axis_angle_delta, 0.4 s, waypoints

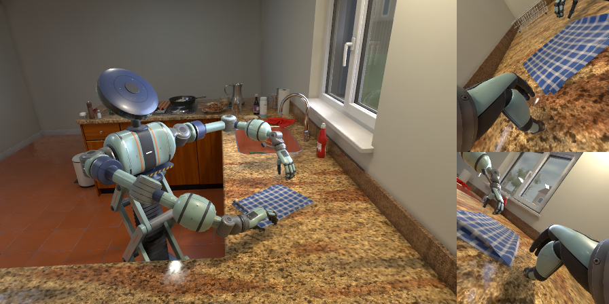R 693 153 45, 16 59 -79, 19 77 61, 36, tips 15 22 124, 21 73 125, 4 72 125, -12 73 121. L 503 570 36, 0 1 -100, -93 37 0, 59, tips 15 -10 125, 21 -84 126, 4 -84 125, -12 -85 121. Camera 1242 -621 771, -64 66 -39, 73 68 -3

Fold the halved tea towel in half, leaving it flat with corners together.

right position: 0.0 0.0 0.0; gripper: 3.5; thumb: 0.0 0.1 0.0
left position: 0.5 -1.4 0.0; rotation: -0.04 -0.07 1.00 9.8; gripper: 5.5; thumb: 0.0 0.0 -0.1; middle: 0.0 0.0 0.0; ring: 0.0 0.1 0.0
